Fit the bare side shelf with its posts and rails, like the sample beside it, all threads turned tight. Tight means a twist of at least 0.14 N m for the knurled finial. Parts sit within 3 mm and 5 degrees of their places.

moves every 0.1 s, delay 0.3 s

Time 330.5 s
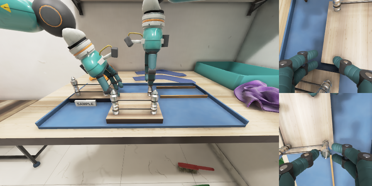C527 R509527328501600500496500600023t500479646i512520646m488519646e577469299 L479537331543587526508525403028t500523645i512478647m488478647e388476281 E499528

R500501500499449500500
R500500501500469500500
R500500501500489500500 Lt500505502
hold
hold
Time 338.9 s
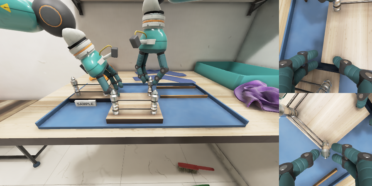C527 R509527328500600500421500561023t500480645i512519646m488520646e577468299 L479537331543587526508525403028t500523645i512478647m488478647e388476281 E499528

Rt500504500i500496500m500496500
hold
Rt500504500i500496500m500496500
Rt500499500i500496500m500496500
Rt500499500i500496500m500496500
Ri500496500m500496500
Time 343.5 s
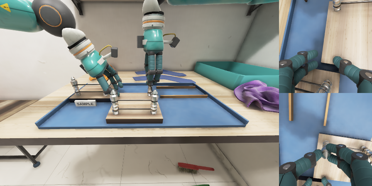C527 R509527329500600500517500401007t500486644i512509646m488511646e577472299 L479537331543587526508525403028t500523645i512478647m488478647e388476281 E499528

R499500501501516500500
Lt500504501
R499500501500502501500
hold
hold
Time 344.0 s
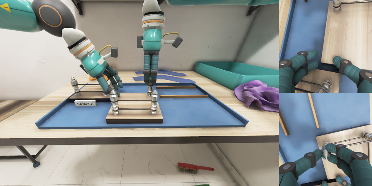C527 R509527329501600500480500402007t500486644i512508646m488511646e577473299 L479537331543587526508525403028t500523645i512478647m488478647e388476281 E499528

R499500501500509500500
R499500501501518500500
R499500501501521500500
R499500501500522500500
R499500501500522500500
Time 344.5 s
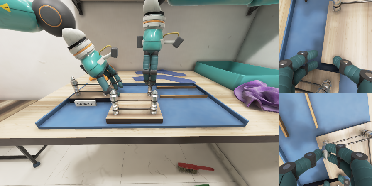C527 R509527329500600499474499403007t500486644i512508646m488511646e577473299 L479537331543587526508525403028t500523645i512478647m488478647e388476281 E499528

R499500501500521500500
R499500501500513500500i500485492m500480490
R499499501500505500500
Lt500505502
hold
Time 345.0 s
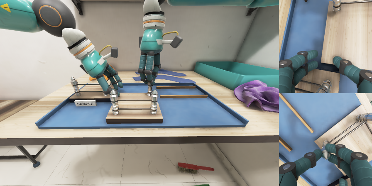C527 R509527329500600499439500421007t500486644i512508646m488511646e577474299 L479537331543587526508525403028t500523645i512478647m488478647e388476281 E499528

R499500501501502500500
R499500501501509500500
R499499501500517500500
R499499501500521500500
R499500501500523500500
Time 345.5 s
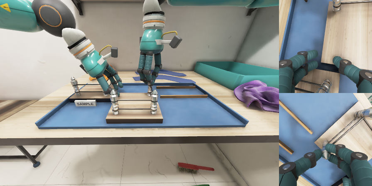C527 R509527328500600500434500425007t500486644i512508645m488511646e577474299 L479537331543587526508525403028t500523645i512478647m488478647e388476281 E499528

R499500501501523500500
R499499501501521500500i500487493m500478489
R499499502500513500500i500490495m500477489
Ri500493497m500476488
hold
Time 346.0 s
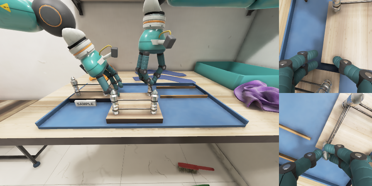C527 R509527328500600500410500456006t500486644i512504644m488513646e577475299 L479537331543587526508525403028t500523645i512478647m488478647e388476281 E499528

hold
R499500502t500511495i500497498m500487495 L498498499t500512501i500494500m500494500
R499501502t500500499i500500499m500499500 L497490498t500513501
Rt500498500i500502500m500501500 L495480497t500511500
R500500502t500498500i500503500m500503500 L494473496500499500500t500500499
Rt500497500i500504500m500504500 L494469497499492499500t500496499
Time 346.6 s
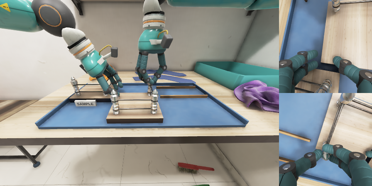C527 R509527328500600499407500463005t500486644i512503644m488513646e577475299 L478537330543587526508525403031t500525646i512477647m488477647e388476281 E499528

R500498501t500492500i500515501m500508499 L496466498498484497500t500495499
R500493501t500487501i500521502m500512500 L495468499497477497500e496481498
R500486501501499500500t500491501i500526502 L493470500496474496500t500498500
R500478500501494499500i500516502 L490473500496473496500
R501472500502488497500t500498500i500506501 L487476501496473496500
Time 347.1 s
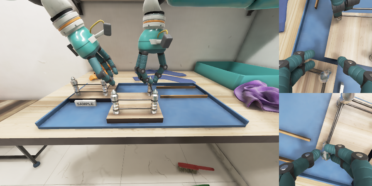C527 R509527328500600499407500463015t500481645i512508644m488518647e577475299 L476522329541586530520523405042t500531646i512472647m488472647e384468278 E499528

R503471500504479495500 L484480501496472496500
R506473500506470493500e502471500 L481484501496472496500
R512476500506466492500i500499500e508467498 L477487501496473496500
R516478500506466492500e513474496 L474489502496473496500
R521483500506466493500e521484493 L471493502496473496500
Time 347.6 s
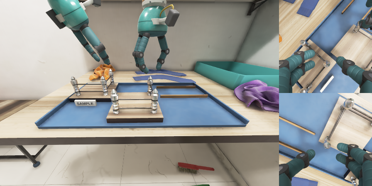C527 R510514329504600504416505447040t500471645i512529646m488528647e576467300 L469508329529586542565514426040t500529645i512472647m488472647e383460277 E499528

R526486501506466493500 L469494502496473497500
R532491502506466492500 L468497502496474497500
R536494502506466492500 L471499502497477497500
R538497502506466492500 L482499502498486498500
R540499502506466492500
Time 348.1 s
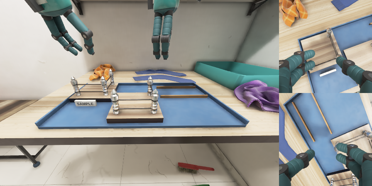C527 R520504329510597521466523409040t500471645i512529646m488528647e585455296 L454502330512588546594504467040t500529645i512472647m488472647e379456272 E499528

R540500502506467492500
R539500502506467492500
R537500502506467492500
R534500502505471493500
R520500501503483496500
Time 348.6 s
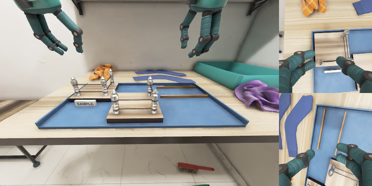C527 R541502331505592538531535411040t500471645i512529646m488528647e608453284 L446502331505589545599500489040t500529645i512472647m488472647e377455269 E499528

hold
R500501501500499500500 L499501500
hold
hold
hold
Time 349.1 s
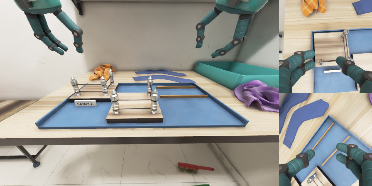C527 R554502331496589545566536434040t500471645i512529646m488528647e621452270 L446502331505589545599500489040t500529645i512472647m488472647e377455269 E499528

hold
hold
hold
hold
hold
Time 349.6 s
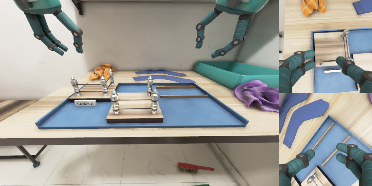C527 R554502331496589545566536434040t500471645i512529646m488528647e622452269 L445502331505589545599500489040t500529645i512472647m488472647e377455269 E499528

hold
hold
hold
hold
hold
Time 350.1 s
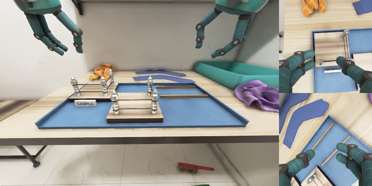C527 R554502331496589545566536434040t500471645i512529646m488528647e622452269 L445502331505589545599500489040t500529645i512472647m488472647e377455269 E499528

done
